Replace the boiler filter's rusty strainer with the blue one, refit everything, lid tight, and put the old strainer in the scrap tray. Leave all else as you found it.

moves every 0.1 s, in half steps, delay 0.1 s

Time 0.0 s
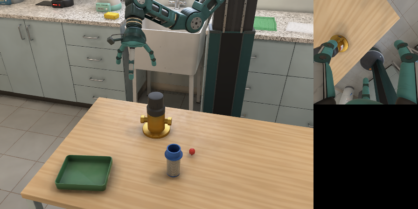C534 R475636518497600497508503600148t500416653i573542653m427542653e533604562

hold
R500494500
R500480500e500482500
R500464500e500464500
R500456500e500456500
R500462502e500460500
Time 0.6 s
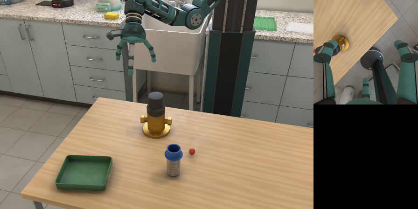C534 R474631518497600497508503600148t500416653i573542653m427542653e533601562

R500472500e502470502
hold
hold
hold
hold
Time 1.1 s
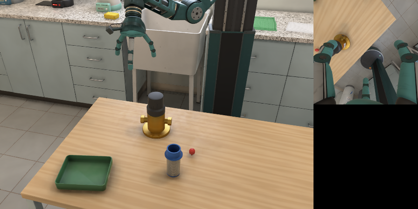C534 R474626518497600497508503600148t500416653i573542653m427542653e533594562

hold
R502500500
B500500499
R502500498 B500500498
R502500498 B500500497
R504500497500498500500 B500500496
R505500495 B500500494
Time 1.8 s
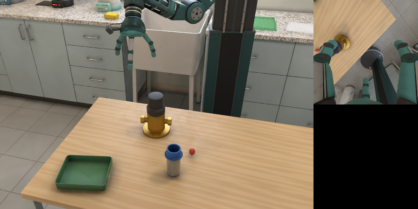C534 R474626518497600497509503600148t500416653i573542653m427542653e533595562

R505498495 B500500493
R507498493500498500500 B500500492
R508500490 B500500491
R510500486500496500500 B500500490
R512500486 B500500489
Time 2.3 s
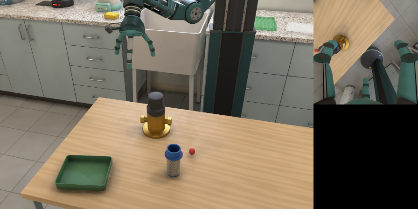C534 R473626519497600498510503599148t500416653i573542653m427542653e532595563

R511500484500496500500 B500500488
R513500483500496500500 B500500487
R515500481500496500500 B501500486
R516500479500494500500 B501500486
R518500476500494500500 B500500485
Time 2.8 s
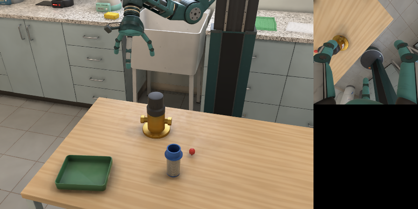C534 R473626520497600498510503599148t500416653i573542653m427542653e532595563

R520500476500494500500 B500500484
R520500476500494500500 B500500482
R520498476500494500500 B500500481
R521498472500494500500 B500500481
R523500469500492500500 B500500481
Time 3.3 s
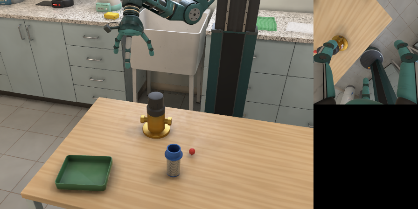C534 R472626521497600498511503599148t500416653i573542653m427542653e531596563

R524500467500492500500 B500500480
R527500469500492500500 B500500479
R527500469500492498500 B501500478
R526500467500492498500 B501500478
R526500465498492500500 B500500477
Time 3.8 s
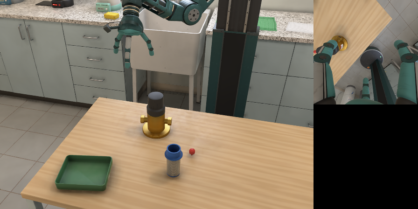C534 R472626521497600498511502599148t500416653i573542653m427542653e530597564

R527500462500490500500 B500500477
R530500464500490500500 B500500476
R529500462500490500500 B500500476
R529500462500492500500 B500500475
R529498460500492500500 B501500475
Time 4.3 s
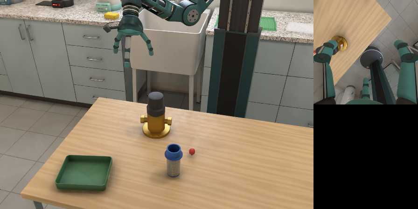C534 R472626522497600498511502599148t500416653i573542653m427542653e530598565

R529500460500490500500 B501500475
R531500458500490500500 B500500475
R531500458498490500500 B500500475
R533500459498490500500 B500500475
R533500459500490500500 B500500474
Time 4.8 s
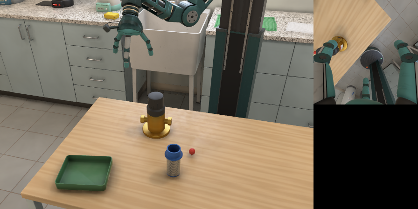C534 R471626522497600498512503599148t500416653i573542653m427542653e529599565

R531500460500490498500 B500500474
R531500458500490498500 B501500474
R533500457500488500500 B501500475
R533500457500488500500 B500500475
R533500457500490500500 B500500475
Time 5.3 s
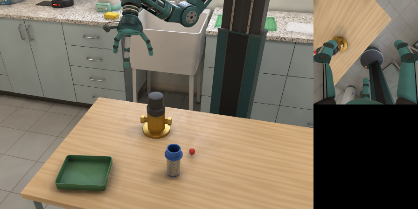C534 R471626522497600498511503599148t500416653i573542653m427542653e528599565

R533500459500490500500 B500500475
R531500460500490500500 B500500475
R529500460500490500500 B500500476
R529500460500490500500 B501500477
R531500460500490500500 B501500477
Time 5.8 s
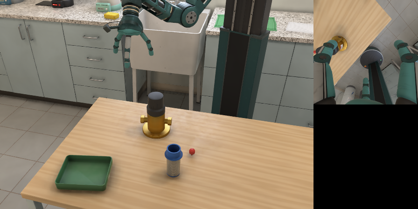C534 R472626522497600498511503599148t500416653i573542653m427542653e528600566

R531500460500492500500 B500500477
R529500462500492500500 B500500477
R530498464498490498500 B500500478
R528498464498490498500 B500500479
R528500464500492500500 B500500480
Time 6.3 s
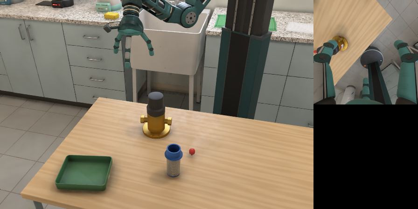C534 R472626521497600497511503599148t500416653i573542653m427542653e527601566

R526500465500492500500 B500500480
R526500465500492500500 B501500481
R524500467500492500500 B501500482
R525500469500492500500 B500500483
R523500469500492500500 B500500483
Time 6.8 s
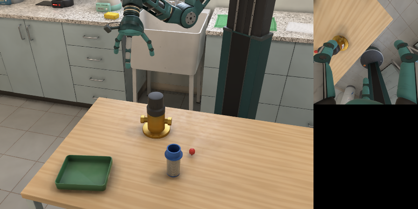C534 R473626520497600498511503599148t500416653i573542653m427542653e527601566

R523500473500492500500 B500500484
R521500474500494500500 B500500485
R519500474500494500500 B500500487
R519500474500494500500 B500500488
R518500476500494500500 B500500488
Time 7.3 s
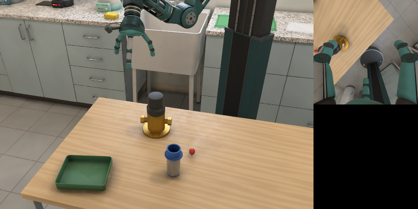C534 R473626519497600498510503599148t500416653i573542653m427542653e527601566

R516500479500494500500 B500500489
R515500483 B500500490
R513500483500496498500 B500500491
R513500483500496498500 B500500492
R512500486498496500500 B500500494
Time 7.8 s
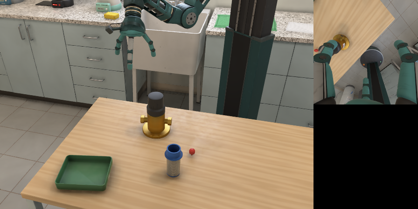C534 R474626519497600498509502600148t500416653i573542653m427542653e527601566

R510500486498496500500 B500500495
R508500488500496500500 B500500496
R506498491 B500500497
R507500493 B500500498
R505500495
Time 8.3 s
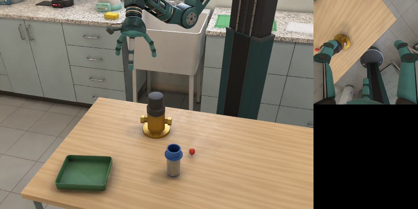C534 R475626517497600497508503600148t500416653i573542653m427542653e527601566

R503500495500498500500
R503500495
R502500498
hold
hold
R511504482504496499500t500505500i496498500m504498500
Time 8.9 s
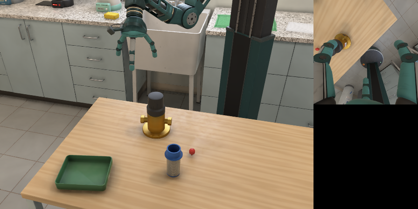C534 R476626516497600497507503600148t500416653i573542653m427542653e528601565

R521510461510492500500t500510500i491495500m509495500
R533516439516490499500t500511500i490494500m510494500
R544520422518486499500t500509500i491495500m509495500
R550522411520484500500t500507500i491495500m509495500
R552522409522482500500t500505500i491495500m509495500
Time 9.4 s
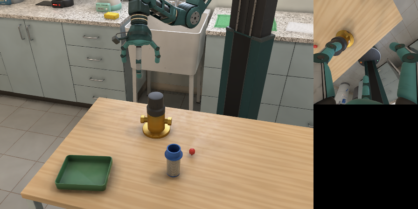C534 R482629505498600508499492600127t500428653i562536653m438536653e530598556

R551522413520484500500t500505500i491495500m509495500
R544520422518486501500t500506500i491495500m509495500
R536514440514488499500t500508500i490494500m510495500
R523510461508492500500t500508500i490494500m510494500
R511506482504496499500t500508500i491495500m509495500
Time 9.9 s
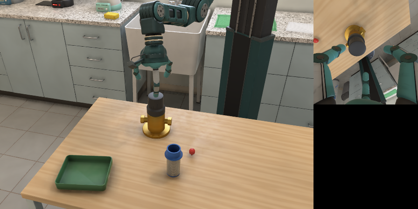C534 R495634484496597526486474595100t500437653i549528653m451528653e533585538

Rt500508500i496498500m504498500
Rt500508500i497498500m503498500
Rt500508500
Rt500503500i492495499m508495499
Rt500517497i476486493m524486493
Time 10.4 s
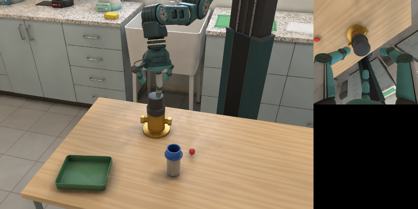C534 R496635482496596528484472595081t500449653i541524653m459524653e534582536

R500508498t500504500i497498500m503498500
R500522498t500501500i502501501m498501501
R498536498t500497501i511506503m490506503
R498548500
R498552498
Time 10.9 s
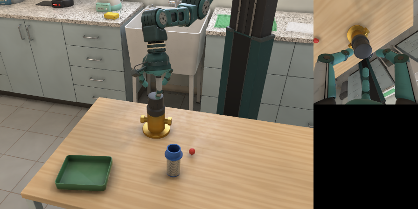C534 R496639481496596528484472595065t500456652i534520652m466520652e534582536

R500550498t500501500
R500542498
R500534500
R500524500
hold
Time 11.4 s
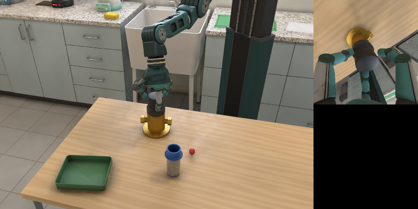C534 R496651481496596528484472595068t500458653i537521653m464521653e533580535

hold
hold
hold
Rt500506500i495497500m505497500
Rt500511500i491495500
Rt500505500i495497500
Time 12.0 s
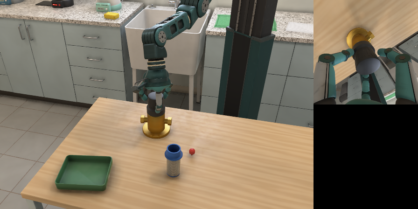C534 R496653481496596527484472595066t500459653i536521653m465520653e533580535

Rt500505500i495497500m501500500
Rt500509497i489494496m512493496
Rt500526489i469482484m532481484
Rt500540478i454473466m547473466
Rt500542476i452472462m549472462
R500502502500498500500t500540477
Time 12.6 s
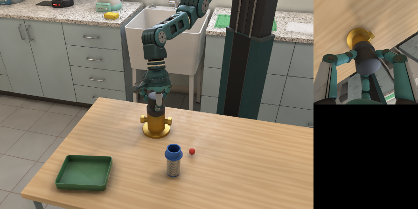C534 R496653481496596527484473595052t500467651i530517652m469518652e533580535

R500508502500494502500
R502510502500480502500i452472462
R502510502502460500500m549472462
R503510504502432500500
R503510506502404500500
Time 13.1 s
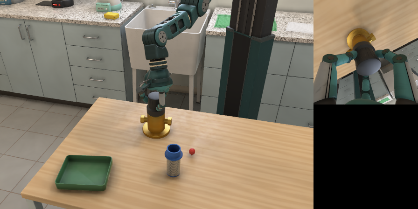C534 R496653481490596525465473590051t500468651i530517652m469518651e533580535

R503510506502386500500
R503508507502382500500
R501506508502380500500
R500504508502380500500
R497502507502380500500
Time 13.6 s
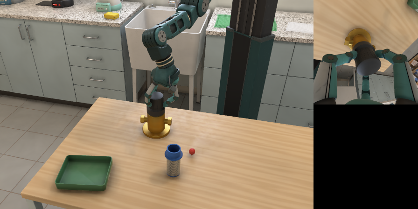C534 R496653482473596507407473526051t500468651i530517652m469518651e533580535

R495502507502380502500
R495500505500380502500
R494498503500380500500
R492498501500380500500i451473461
R492498501500382502500
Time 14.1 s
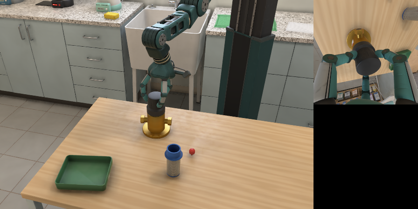C534 R496653483485596477443473423051t500468651i530517652m469518651e532579534

R492498500500382502500
R491498498500380502500
R493498497498382500500i451473461m549473462
R493498495498382500500i451473461m549473463
R495498495498382500500i451473461m549473462
